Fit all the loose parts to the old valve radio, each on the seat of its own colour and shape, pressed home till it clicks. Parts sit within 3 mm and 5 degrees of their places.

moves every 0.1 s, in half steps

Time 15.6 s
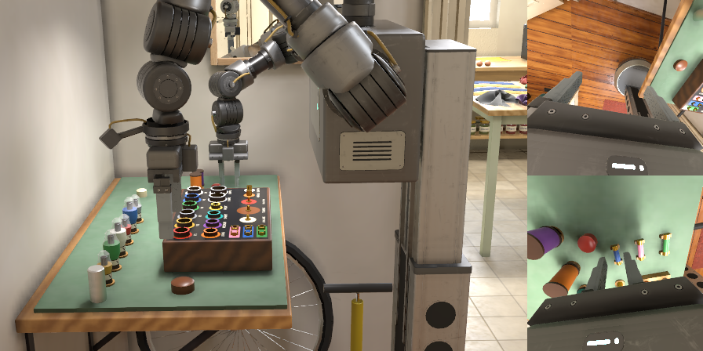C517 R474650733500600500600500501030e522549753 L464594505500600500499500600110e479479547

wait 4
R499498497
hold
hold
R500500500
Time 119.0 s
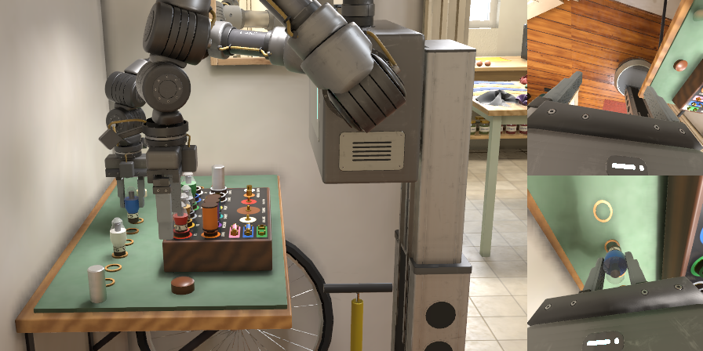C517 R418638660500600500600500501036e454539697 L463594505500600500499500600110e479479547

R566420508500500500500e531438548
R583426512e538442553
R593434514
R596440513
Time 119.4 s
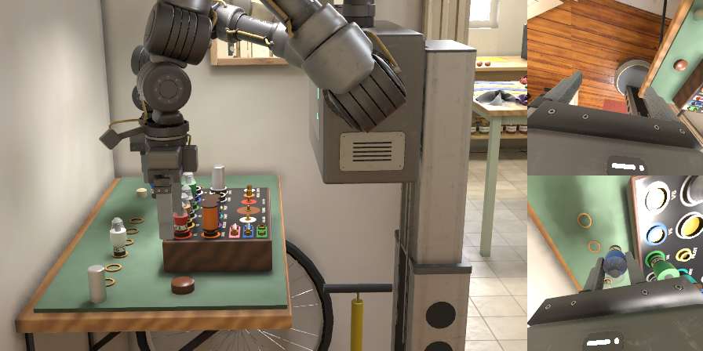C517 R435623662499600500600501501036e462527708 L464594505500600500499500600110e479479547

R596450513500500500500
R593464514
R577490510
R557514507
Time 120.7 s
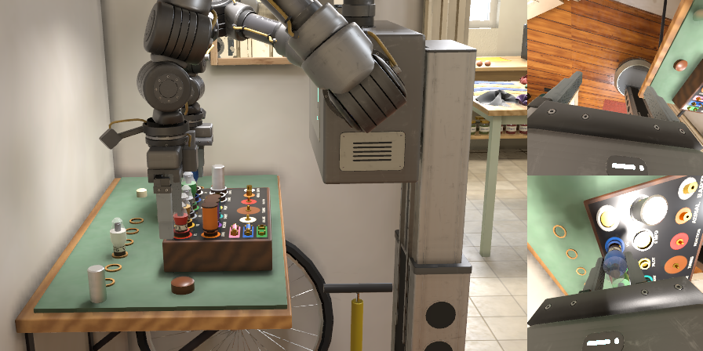C517 R454622665499600500600501501036e469526718 L464594505500600500499500600110e480479547

R500506500
R500510500
R500514500
R500514500
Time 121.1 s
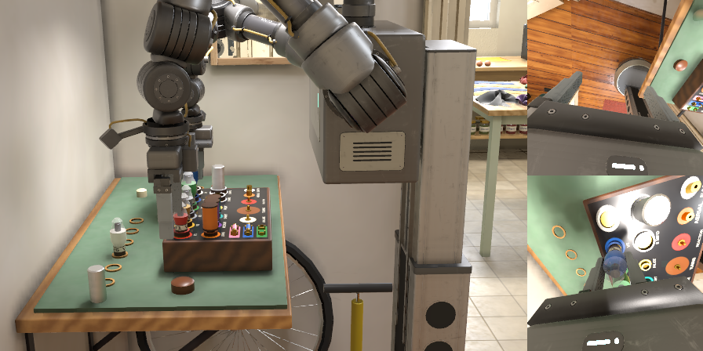C517 R454624665499600500600501501036e468527717 L464594505500600500499500600110e480479547

R500514500
R501514498
R501514498
R500514500
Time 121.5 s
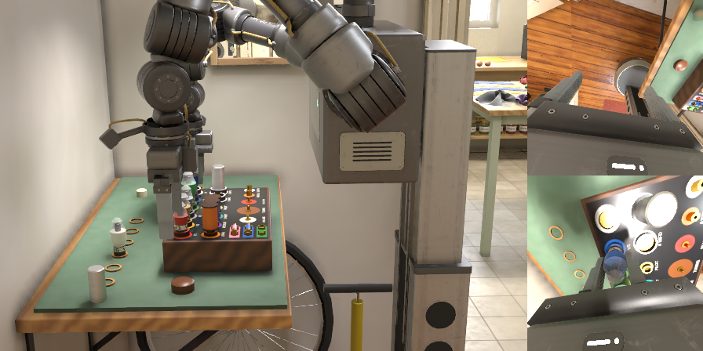C517 R454627665499600500600501501036e467530717 L464594505500600500499500600110e480479547

R502514501
R502518501
R502522501
hold
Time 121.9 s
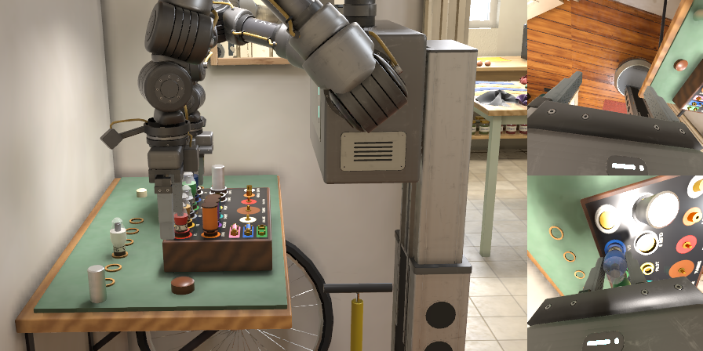C517 R454627665499600500600501501036e467530717 L464594505500600500499500600110e479479547

R502522501
hold
hold
hold
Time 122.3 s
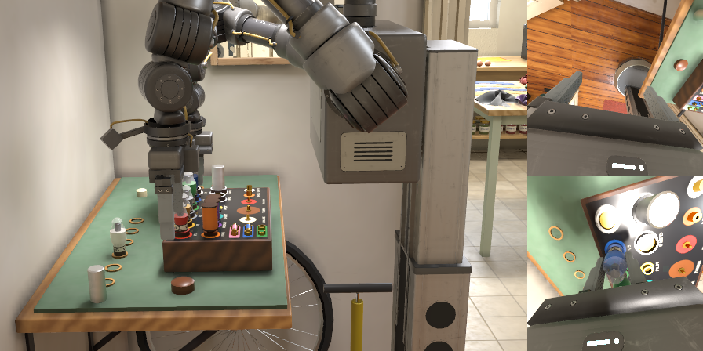C517 R454627665499600500600501501036e467530717 L464594505500600500499500600110e479479547

R500502500
R502500501500500500513
hold
R503500499
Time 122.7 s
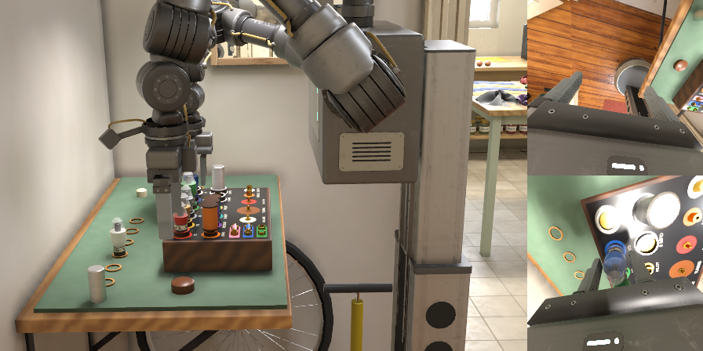C517 R454627665499600500600501501049e467530717 L463594505500600500499500600110e480479547

hold
hold
hold
hold
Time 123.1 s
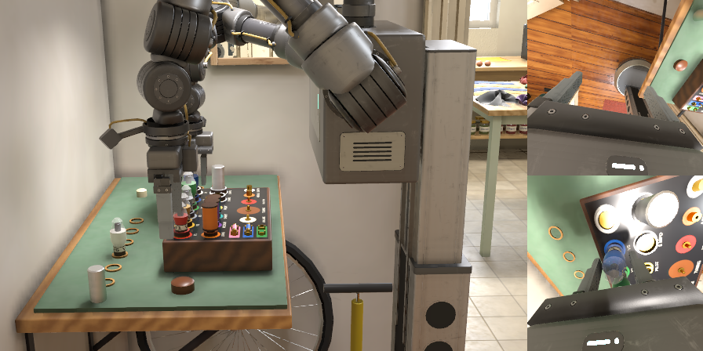C517 R454627665499600500600501501049e467530717 L464594505500600500499500600110e480479547

R500480500
R500456500
R501428498
R500414496500500500508
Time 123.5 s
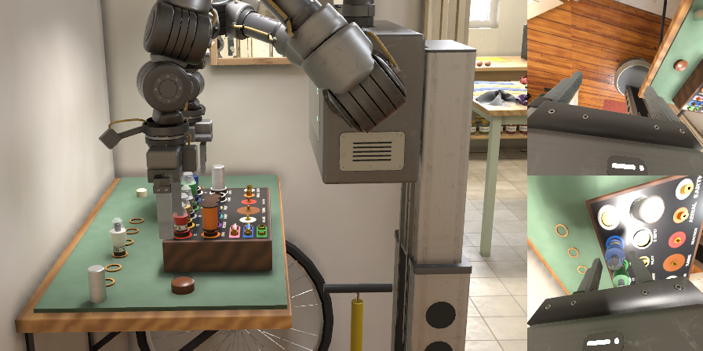C517 R454617665499600500600501501049e469525718 L464594505500600500499500600110e480479547

R487420484
R470442467e492454465
R448472444
R430498424501500498500
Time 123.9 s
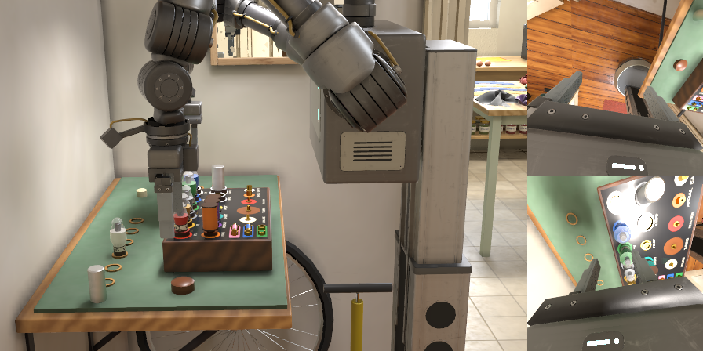C517 R447607657499600500600501501057e468516712 L464594505500600500499500600110e480479547

R424520413
R422532413
R426538414
R425542416
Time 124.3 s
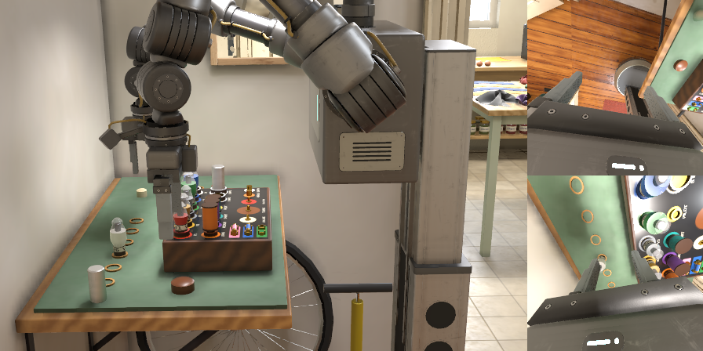C517 R431613639501600500600499501057e456520692 L464594505500600500499500600110e480479547

R426546419
R427554421e466540397
R440560432
R454560451
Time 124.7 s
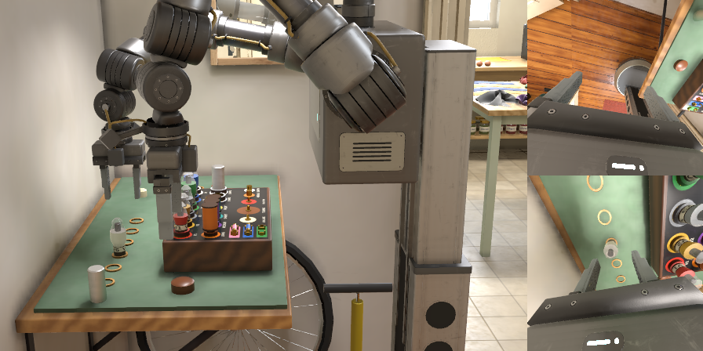C517 R418624624501600500600499501057e449528672 L464594505500600500499500600110e480479547

R474548473
R490534492
R499518502
R501508503
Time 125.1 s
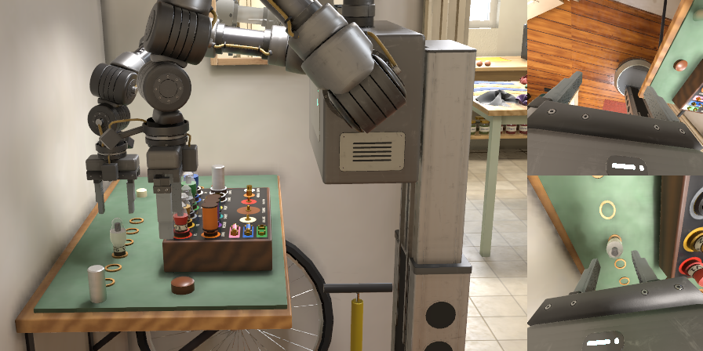C517 R416630622500600500600500501057e448534667 L464594505500600500499500600110e480479547

hold
hold
R500522500
R500546500
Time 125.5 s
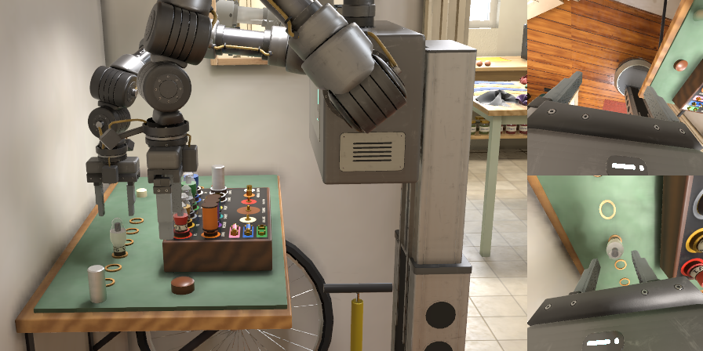C517 R416633622500600500600500501057e448535667 L464594505500600500499500600110e480479547

R500566500499500497500
R498570499
R500556500
R500536500
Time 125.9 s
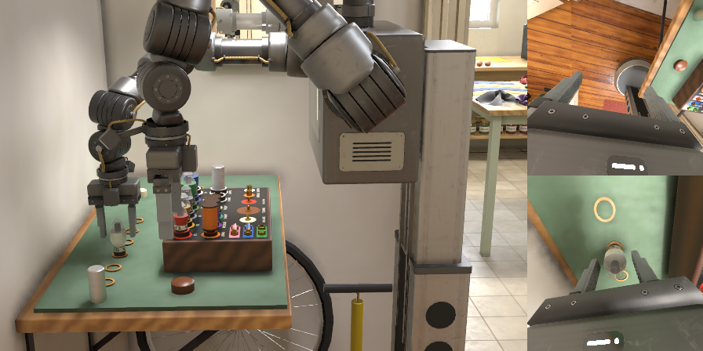C517 R415645622501600500600499501057e447544665 L463594505500600500499500600110e480479547

R500514500
hold
hold
R500500500500500500469
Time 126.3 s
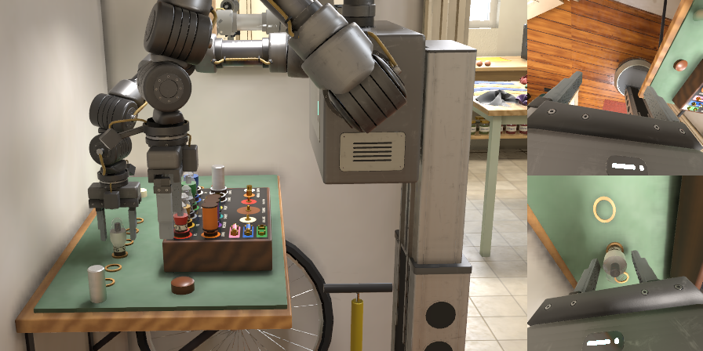C517 R415646622501600500600499501057e447546665 L464594505500600500499500600110e480479547

hold
hold
hold
hold
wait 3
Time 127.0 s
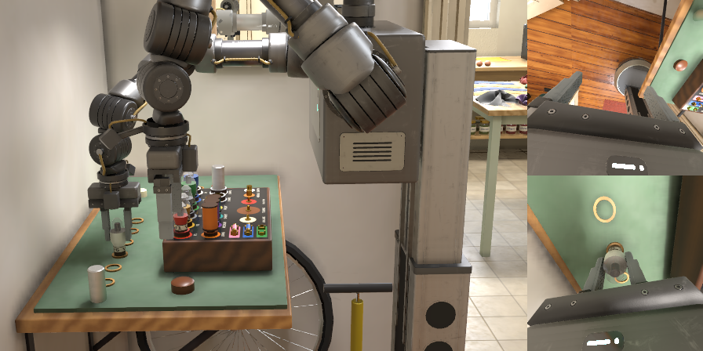C517 R415647622501600500600499501036e447546665 L464594505500600500499500600110e480479547

R500480500
R501454503
R508422512
R517404523
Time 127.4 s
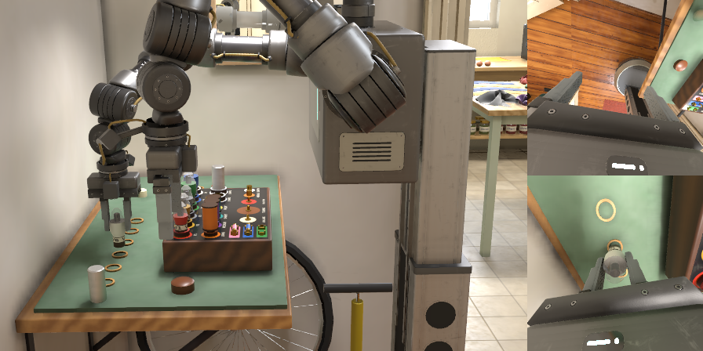C517 R416638623501600500600499501036e447540667 L463594505500600500499500600110e480479547

R529396543
R540402558
R548414572
R553424580
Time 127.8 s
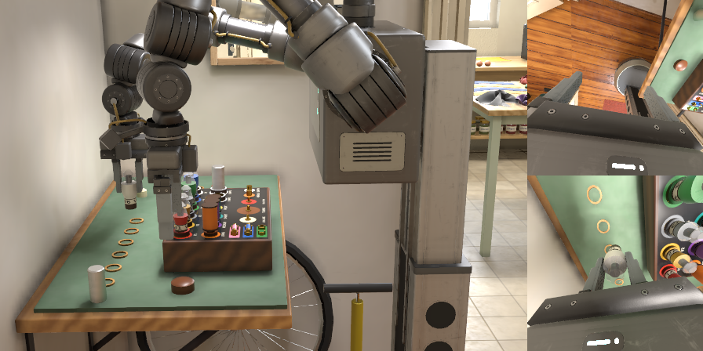C517 R423619633500600500600500501036e452525682 L464594505500600500499500600110e480479547

R557434586500502500500e546446594
R560438589
R562446592
R563450594
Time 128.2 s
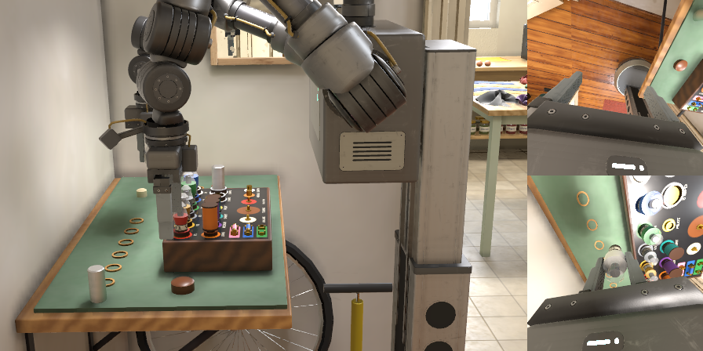C517 R435606651499600499600501500036e462516702 L464594505500600500499500600110e479479547

R565454595e574460588
R563458594503500499500e581456580
R559478588e574478575
R554508578e559508569
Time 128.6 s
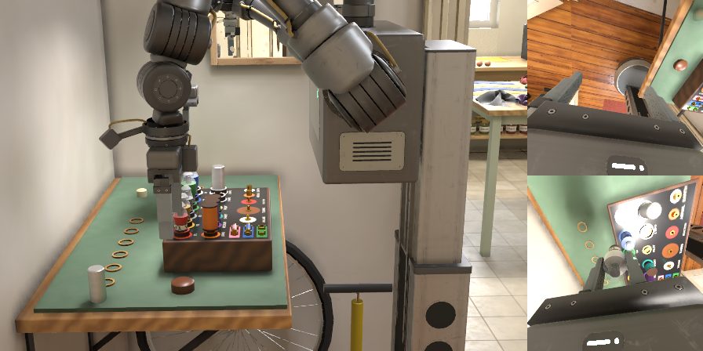C517 R447598670499600500600501500036e478509719 L464594505500600500499500600110e480479547

R542550563
R529582543
R514596525
R505590510
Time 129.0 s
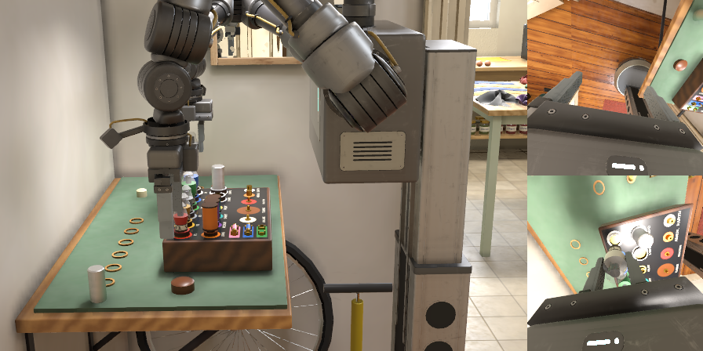C517 R454612679500600500600500500036e481519728 L464594505500600500499500600110e480479547

R502564501
R503540499
R503518499
hold
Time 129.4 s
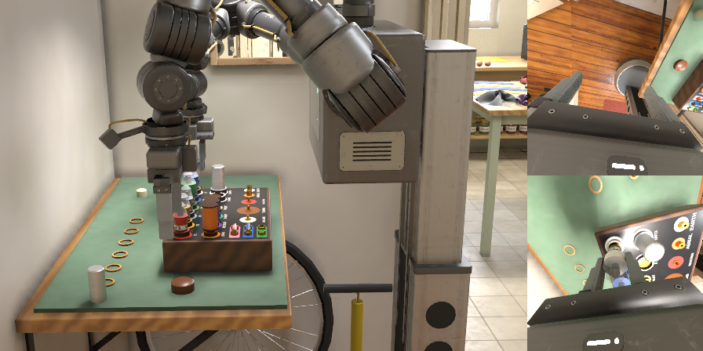C517 R454622680500600500600500500036e478526728 L464594505500600500499500600110e480479547

hold
hold
hold
hold
R500500500
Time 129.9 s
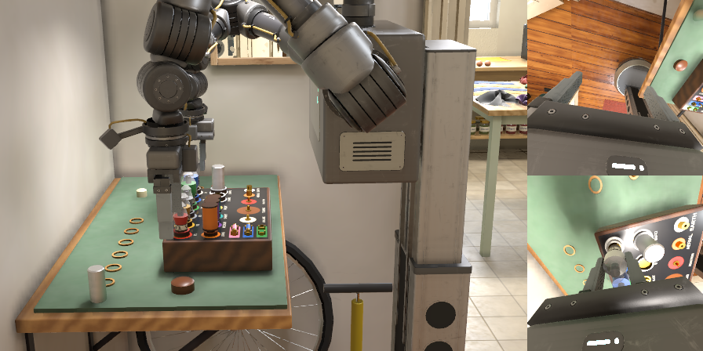C517 R454622680500600500600500500036e478526728 L464594505500600500499500600110e479479547

R498504499
R498510499
R498514499
R498516499
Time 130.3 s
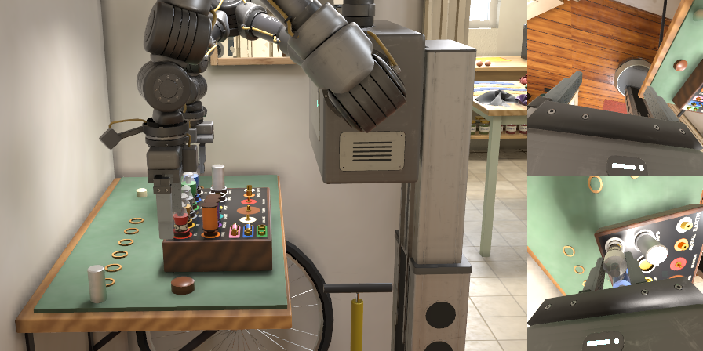C517 R454624680500600500600500500036e478527728 L464594505500600500499500600110e480479547

R500514500
R500514500
R500514500
R500514500
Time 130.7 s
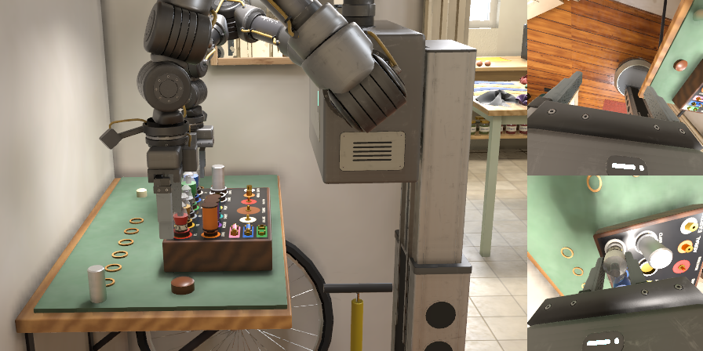C517 R454627680500600500600500500036e477529728 L464594505500600500499500600110e479479547

R500514500
R500520500
R500522500
R500522500
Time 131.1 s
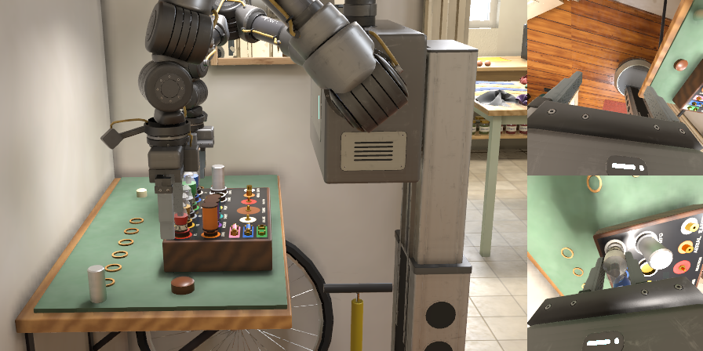C517 R454627680500600501600500500036e477529728 L464594505500600500499500600110e479479547

hold
hold
R498502499
R498502499498500499513
hold
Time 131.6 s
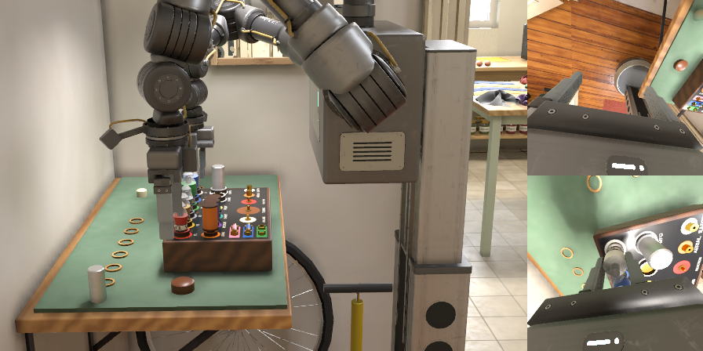C517 R454627680500600500600500500038e477529728 L464594505500600500499500600110e480479547

hold
R501500498
hold
hold
hold
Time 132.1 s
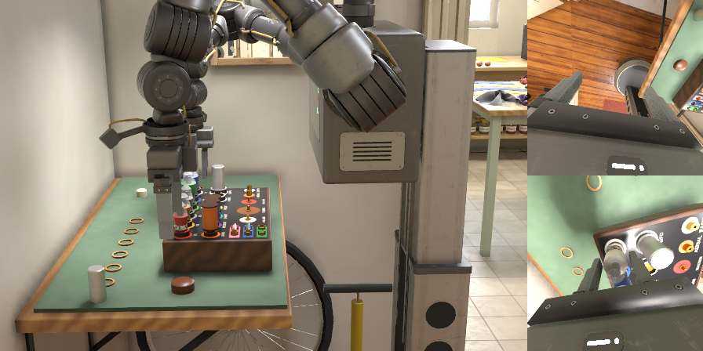C517 R454627679500600500600500500049e477529728 L464594505500600500499500600110e480479547

R500482500
R500460500
R500434500
R499418502
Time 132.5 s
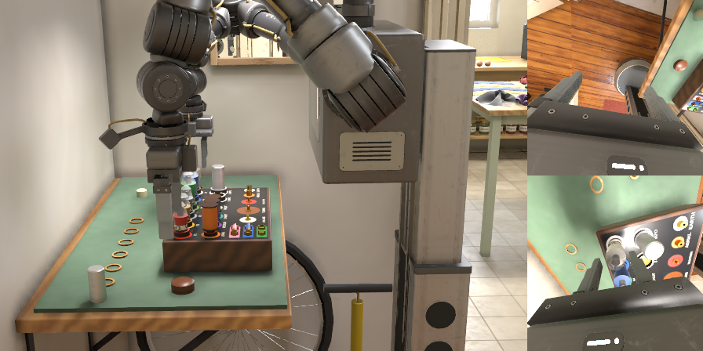C517 R453618680500600500600500500049e479525729 L464594505500600500499500600110e480479547

R491424512
R480444525e523466507
R461476547
R446506565
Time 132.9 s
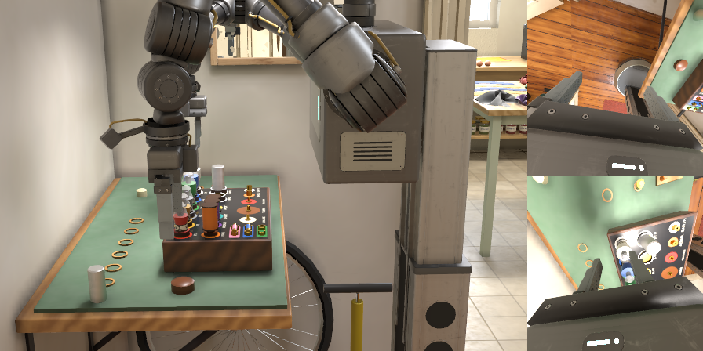C517 R448608686500600500600500500049e484519730 L464594505500600500499500600110e479479547

R437530577
R434544580502498501500
R434552578
R435554576
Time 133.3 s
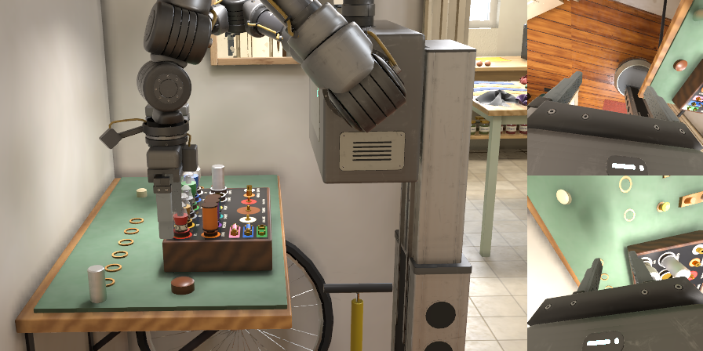C517 R435617702500600500600500501049e483525732 L464594505500600500499500600110e479479547

R435556576
R434558578
R437560577
R438562575
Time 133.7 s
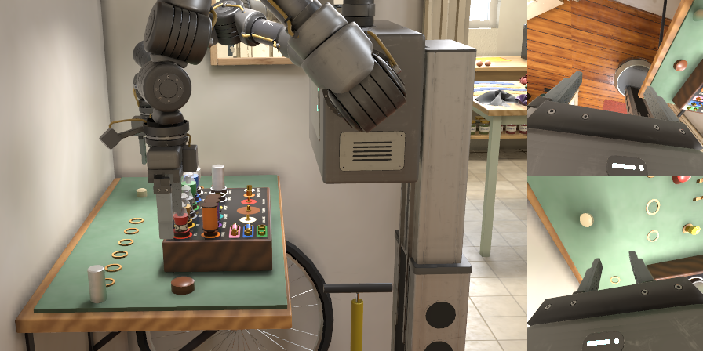C517 R422629717500600500600500501049e478532729 L464594505500600500499500600110e480479547

R438566573
R440568567
R451566556
R463562542
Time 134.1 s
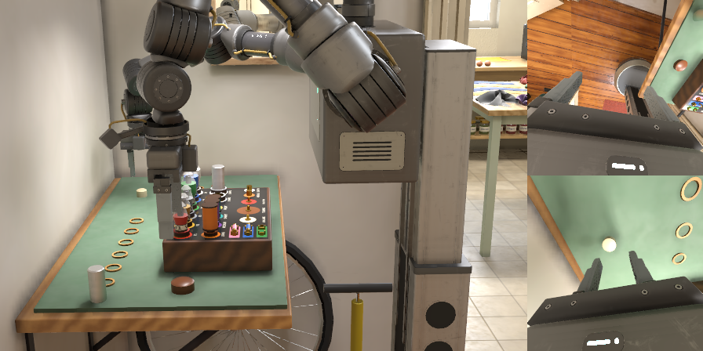C517 R411642730500600500600500501049e468543720 L464594505500600500499500600110e480479547

R479550522
R493536508
R499518502
hold
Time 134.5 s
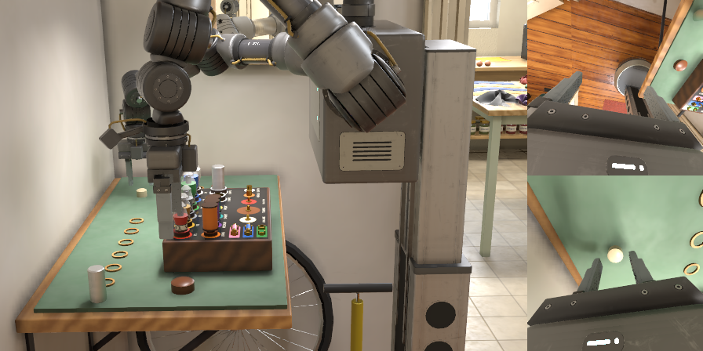C517 R409648732500600500600500501049e465551716 L464594505500600500499500600110e479479547

hold
hold
hold
R501518498
R501536496
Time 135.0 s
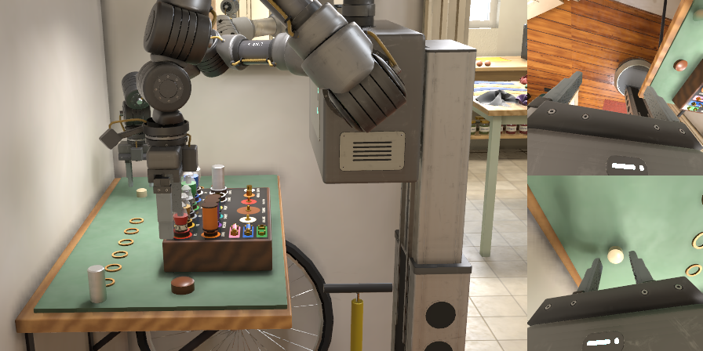C517 R409650732500600500600500501049e464551716 L464594505500600500499500600110e479479547

R501540496
R499530497
R498516499
hold
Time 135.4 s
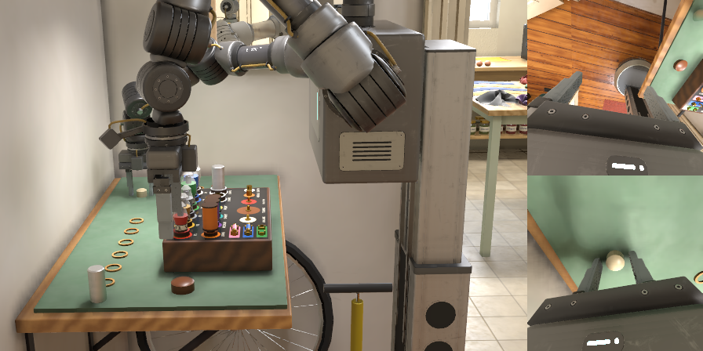C517 R409656732500600500600500501049e464556714 L464594505500600500499500600110e479479547

hold
R502498501500500500470
hold
R500500500
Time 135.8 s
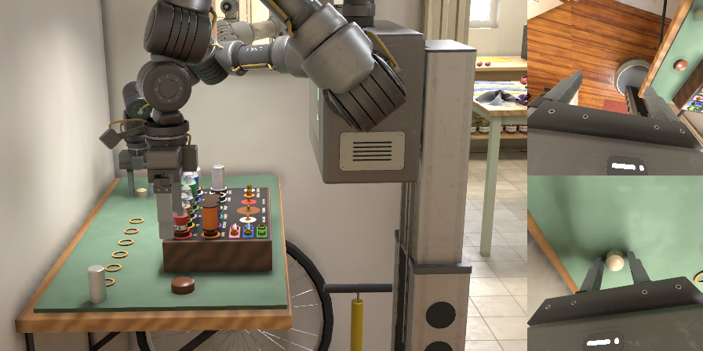C517 R409656732500600500600500501036e464556714 L464594505500600500499500600110e479479547

hold
hold
hold
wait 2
R500480500
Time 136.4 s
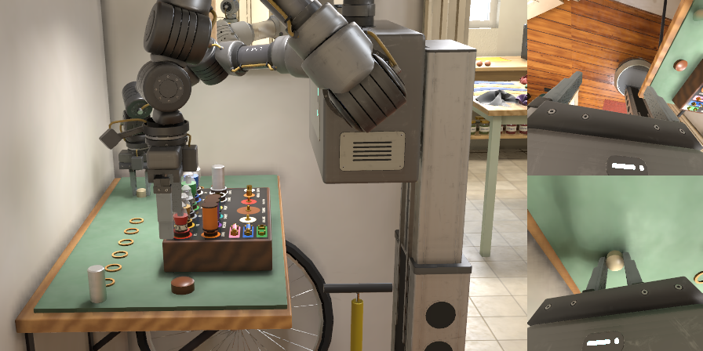C517 R409655732500600500600500501028e463556714 L464594505500600500499500600110e479479547

R501458498
R505428491
R512408481
R520398463
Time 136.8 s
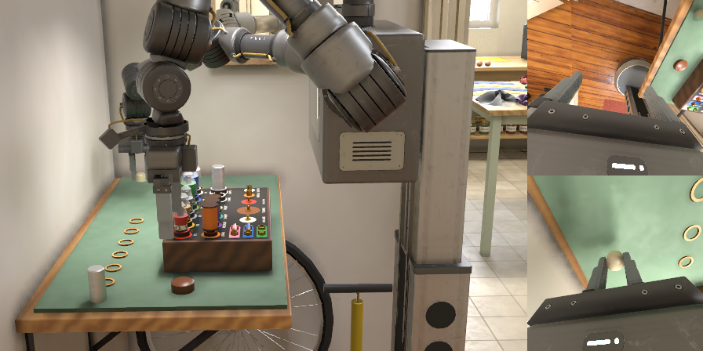C517 R410640729499600500600501501028e466546719 L464594505500600500499500600110e479479547

R531402447
R540416434
R544426423
R550440412499500497500
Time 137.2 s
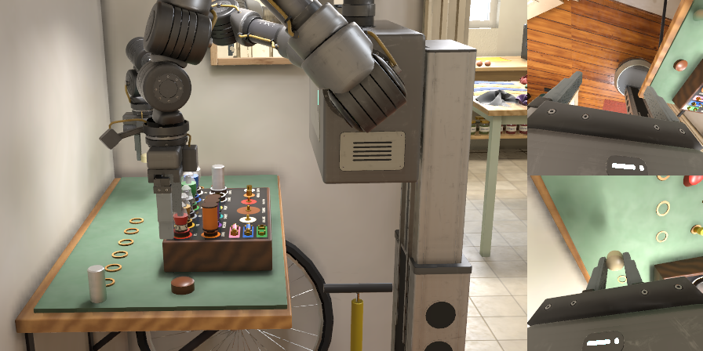C517 R418623715499600501600501501028e474532726 L464594505500600500499500600110e479479547

R552448407
R554458403
R555466401
R558472398
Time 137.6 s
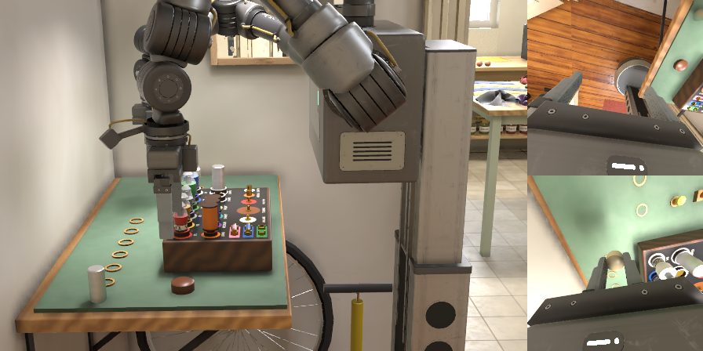C517 R429615696499600501600501501028e477526727 L464594505500600500499500600110e479479547

R558476398
R558480398
R559482396e476466461
R559482396e473458453
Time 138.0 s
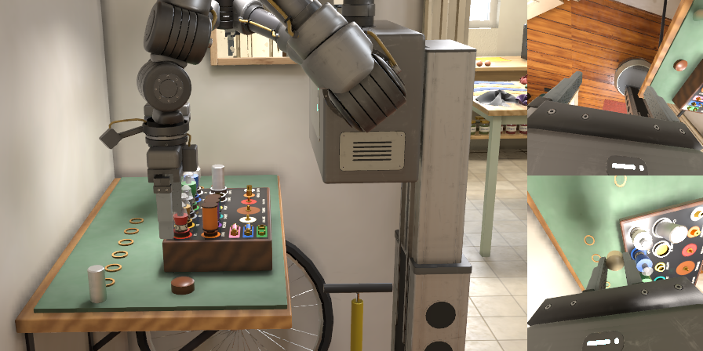C517 R441611676499600501600501501028e475521723 L464594505500600500499500600110e479479547

R559480396e469464447
R559482396e464474442
R559486396e462476432
R559488396e459478422
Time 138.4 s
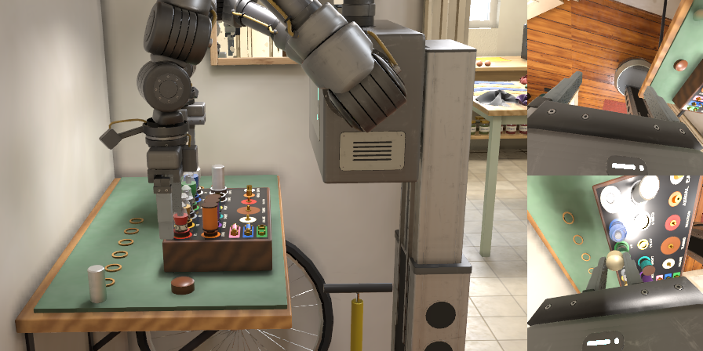C517 R452607655499600501600501501028e468515711 L464594505500600500499500600110e479479547

R559492396e458480414
R558498398e457486405
R557508400e459492399
R548522411e460508402
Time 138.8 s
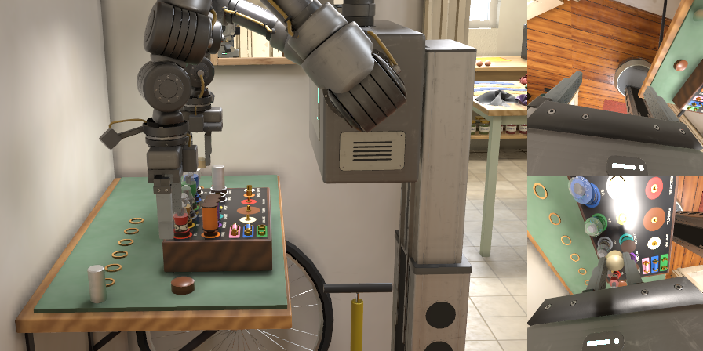C517 R464607635500600501600500501028e459511692 L464594505500600500499500600110e479479547

R539534431e465522418
R523534462e477524448
R510528485
R503516497
